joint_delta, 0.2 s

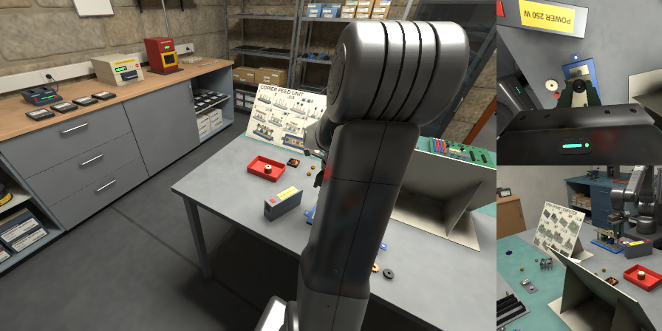R joints -23 25 97 0 58 123, 465 103 105, 0 0 -100, 99 -17 0, 24. Torso joints 419. Base. Camera -95 47 625, 67 42 -61, 53 -85 0

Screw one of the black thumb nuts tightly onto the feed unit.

R500500499500501504512 B500500500
